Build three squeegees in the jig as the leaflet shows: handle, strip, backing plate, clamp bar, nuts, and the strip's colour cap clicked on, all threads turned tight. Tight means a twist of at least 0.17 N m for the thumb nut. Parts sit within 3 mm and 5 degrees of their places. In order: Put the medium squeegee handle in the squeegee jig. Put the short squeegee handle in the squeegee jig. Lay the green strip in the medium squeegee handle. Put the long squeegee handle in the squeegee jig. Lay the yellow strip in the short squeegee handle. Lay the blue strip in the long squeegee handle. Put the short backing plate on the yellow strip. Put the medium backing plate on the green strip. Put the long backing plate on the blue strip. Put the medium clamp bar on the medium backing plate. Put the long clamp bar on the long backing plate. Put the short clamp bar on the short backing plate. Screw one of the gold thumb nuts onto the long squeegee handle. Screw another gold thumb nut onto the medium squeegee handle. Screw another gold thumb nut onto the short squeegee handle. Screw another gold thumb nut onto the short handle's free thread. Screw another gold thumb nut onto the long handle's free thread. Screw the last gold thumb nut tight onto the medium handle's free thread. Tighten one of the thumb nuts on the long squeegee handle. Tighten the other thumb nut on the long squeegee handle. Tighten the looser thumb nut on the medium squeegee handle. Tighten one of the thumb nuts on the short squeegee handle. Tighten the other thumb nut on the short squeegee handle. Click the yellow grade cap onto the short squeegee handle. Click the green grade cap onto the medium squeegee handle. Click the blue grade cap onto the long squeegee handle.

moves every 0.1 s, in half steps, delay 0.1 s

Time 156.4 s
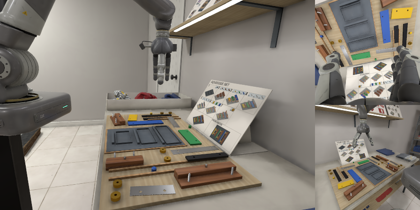C513 R503514449500600500503500600152t500408676i530590678m500590678r470590678e425416395

hold
B500500498
B500500492
B500500483
B500500474
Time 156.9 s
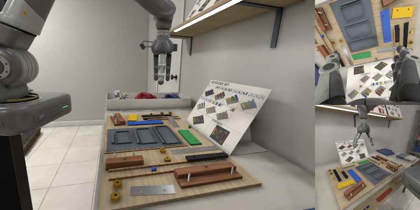C513 R504514447500600500505500600152t500408676i530590678m500590678r470590678e426416394

R500500497 B500500467
B500500460
B500500452
R500500497 B500500445
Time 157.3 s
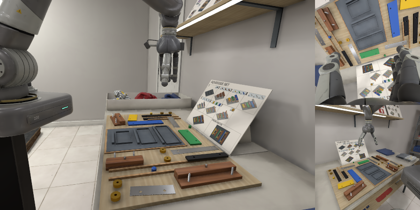C513 R511514431500600500516500599152t500408676i530590678m500590678r470590678e426416389

B500500440
B500500436
B500500431
B500500427
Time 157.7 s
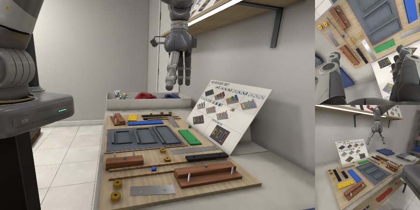C513 R517514404500600500534500594152t500408676i530590678m500590678r470590678e427416378

B500500423
B500500421
B500500420
R499498498 B500500420
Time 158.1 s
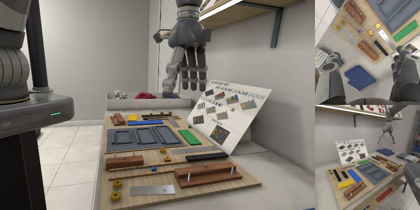C513 R518514368500600500556500583152t500408676i530590678m500590678r470590678e424416365

B500500419
B500500421
R500500500 B500500423
B500500426
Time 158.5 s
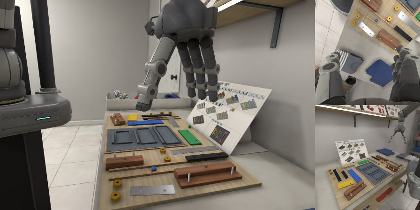C513 R510514332500600500574500567152t500408676i530590678m500590678r470590678e418416353

B500500430
B500500434
B500500439
B500500445
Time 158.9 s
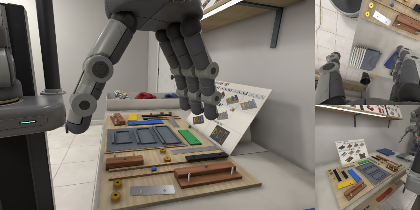C513 R495514304500600500587500549152t500408676i530590678m500590678r470590678e410416343

R501500502 B500500452
B500500459
B500500466
B500500474
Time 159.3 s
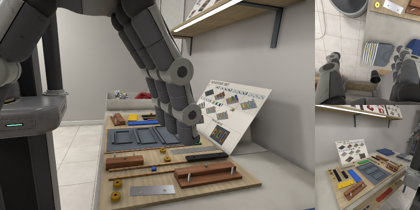C513 R483514287500600500593500536152t500408676i530590678m500590678r470590678e403416338

R501500502 B500500482
R502500503 B500500491
B497500498
B487500500
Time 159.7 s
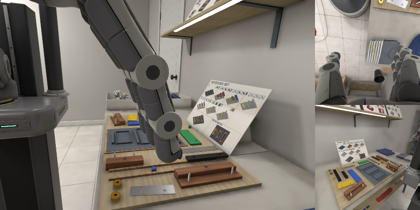C513 R479514282500600500595500532152t500408676i530590678m500590678r470590678e401416336

B472500500
B458500500
B449500501
B445500501
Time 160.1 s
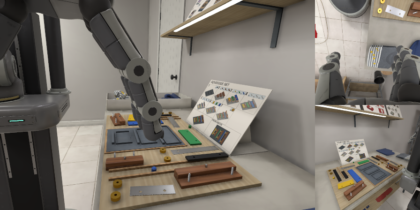C513 R474514295500600500595500532152t500408676i530590678m500590678r470590678e397417346

B446500500
B451500500
B461500500
B475500500
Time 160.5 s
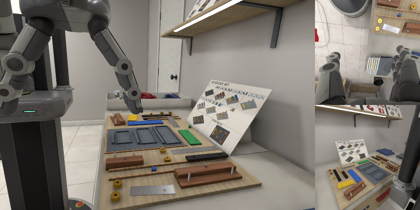C513 R467513318500600500595500532152t500408676i530590678m500590678r470590678e390416369

B490500500
B499500504
B501500510
B501500518
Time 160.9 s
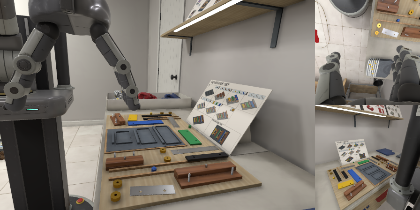C513 R466514322500600500594500533152t500408676i530590678m500590678r470590678e388416375

R500498503 B500500526
B500500533
R501500502 B500500539
B500500545
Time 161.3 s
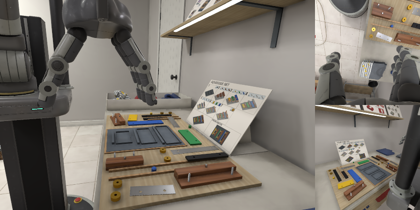C513 R475514332500600500591500541152t500408676i530590678m500590678r470590678e391416377

B500500551
B500500556
B500500562
B500500567
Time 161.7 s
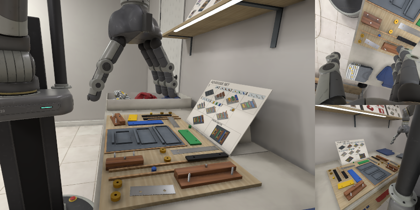C513 R488514352500600500583500555152t500408676i530590678m500590678r470590678e398416383

R500500503 B500500571
B500500574
B500500576
B500500579
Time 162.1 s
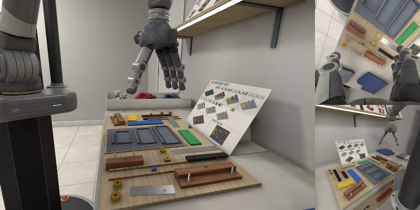C513 R500514383500600500569500572152t500408676i530590678m500590678r470590678e405416393

B500500580
B500500581
B500500582
B500500582
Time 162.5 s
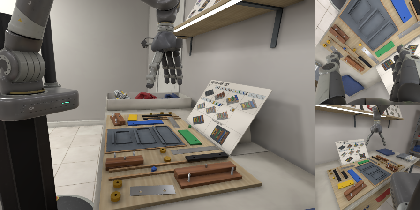C513 R505514420500600500549500587152t500408676i530590678m500590678r470590678e411416406

B500500580
R500498500 B500500579
B500500576
R500500500 B500500573
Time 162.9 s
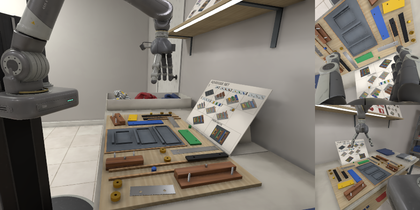C513 R501514457500600500526500597152t500408676i530590678m500590678r470590678e413416420

B500500569
B500500566
B500500561
B500500555
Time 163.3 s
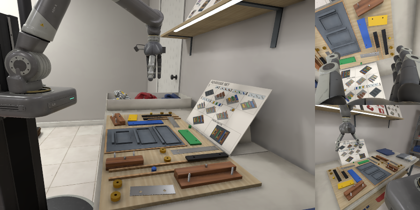C513 R491514486500600500505500600152t500408676i530590678m500590678r470590678e413417432

R500500497 B500500549
B500500543
B500500537
B500500530
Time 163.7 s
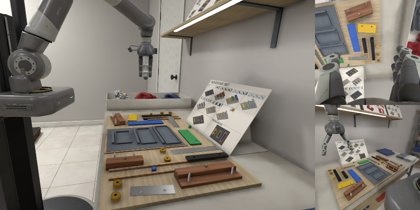C513 R480514505500600500490500600152t500408676i530590678m500590678r470590678e411416440

B500500523
R502500499 B500500516
R502500496 B500500509
hold
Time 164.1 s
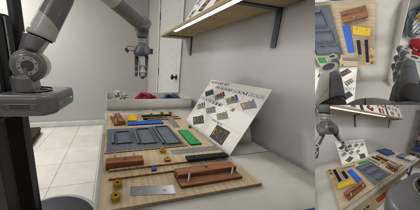C513 R475514513500600500484500599152t500408676i530590678m500590678r470590678e409416444

hold
hold
hold
R498488497500504500500t500507500i500493500m500493500r500493500
R491478491500512500500t500512500i500488500m500488500r500488500
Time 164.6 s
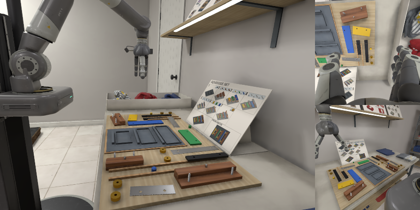C513 R475514513500600500483500599152t500408676i530590678m500590678r470590678e409416444

R475484476500532500500i500489500m500489500r500489500
R461496464500550500500t500509499i500490499m500490499r500490499
R461498464500550500500t500507499i500489499m500489499r500489499
R466498470500542500500t500507500i500489500m500489500r500489500
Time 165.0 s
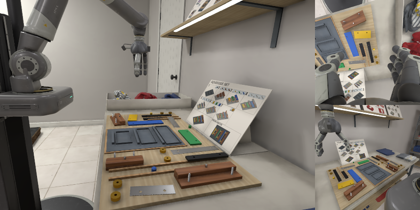C513 R470511508500600500507500600133t500420676i530577678m500577678r470577678e402413441

R473500473498540501500t500507500i500488500m500488500r500488500
R473500473498538501500t500507500i500488500m500488500r500487500
R471500474500538500500t500508500i500488500m500488500r500488500
R468500473500538500500t500508499i500488500m500488500r500488500
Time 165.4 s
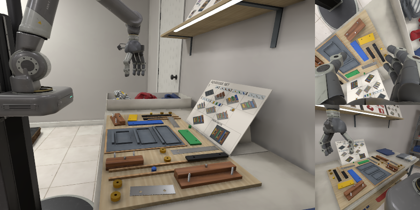C513 R463511501500600500538500592111t500428676i530562678m500562678r470562678e394410438

R470500472501538502500t500509499i500488500m500488500r500488500
R473500473501538502500t500510500i500488500m500488500r500488500
R473506473498538501500t500511500i500488500m500488500r500488500
R471514474498536501500t500511500i500488500m500488500r500488500
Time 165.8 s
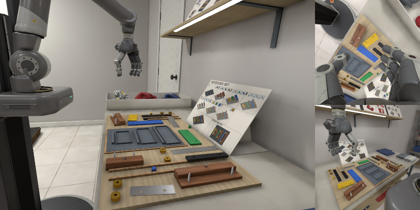C513 R456511495500600501564499577087t500437676i530548678m500548678r470547678e386408434

R471518474500536500500t500511500i500488500m500488500r500488500
R474522474500536500500t500511500i500495500m500495500r500495500
R479532478500530500500t500512500i500495500m500495500r500495500
R487542485500520500500t500512500i500497500m500497500
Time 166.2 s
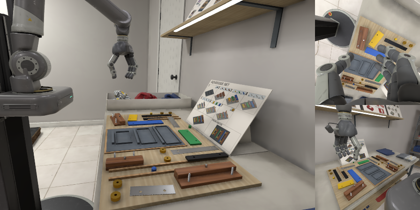C513 R450515489500600500583500556062t500450676i530535678m500535678r470534678e380408431

R488548487500516500500t500512500
R487548489500516500500t500503500i500498500m500498500r500498500
R493550493500510500500t500512497i500492498m500492498r500492498
R498552497500504500500t500502500i500499500m500499500r500499500
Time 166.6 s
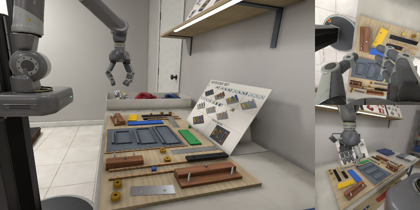C513 R447525486500600500591500542047t500461676i530532678m500532678r470532678e380408431

R499552498t500512498i500495499m500495499r500495499
R497550500t500500501i500504501m500504501r500504501
R497550500500500500500
R499552498t500497501
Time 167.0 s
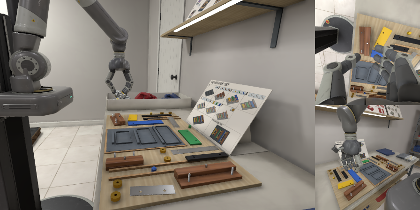C513 R447537486500600500591500541035t500469675i530528677m500528677r470528677e387409434

R502552499
R500550500
R500550500
R500548500
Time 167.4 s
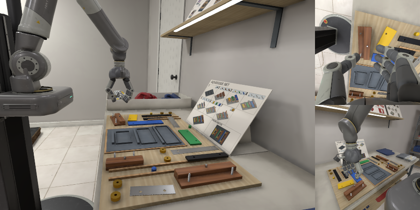C513 R447548486500600500591500541042t500467676i530532678m500532678r470531678e394411438

R500548500
R499546498
R499534498
R500522500
